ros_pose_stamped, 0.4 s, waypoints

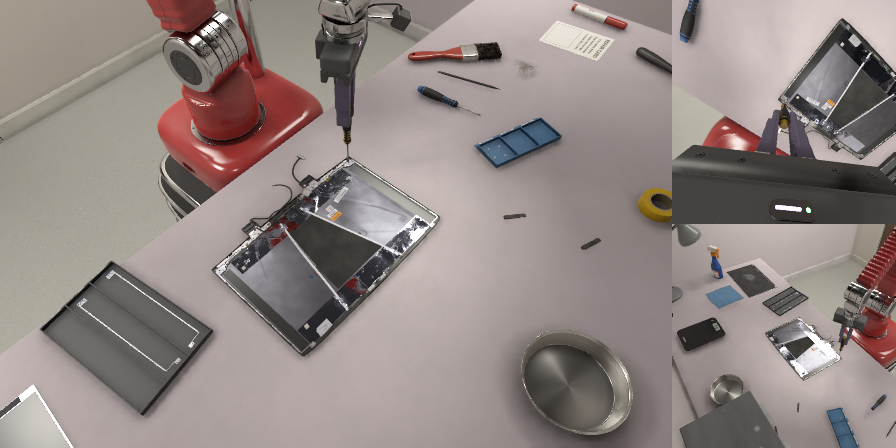R 340 61 134, -4 -2 -100, 46 -89 0, 17. Camera 797 -412 720, -43 39 -82, 74 67 -6
pose: {position: {x: 0.3395, y: 0.0615, z: 0.1344}, orientation: {x: 0.971, y: 0.237, z: -0.021, w: 0.006}}
gripper: {position: 0.0170}

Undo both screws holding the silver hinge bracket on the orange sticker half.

pose: {position: {x: 0.3405, y: 0.0613, z: 0.1314}, orientation: {x: 0.945, y: 0.325, z: -0.021, w: 0.008}}
gripper: {position: 0.0082}
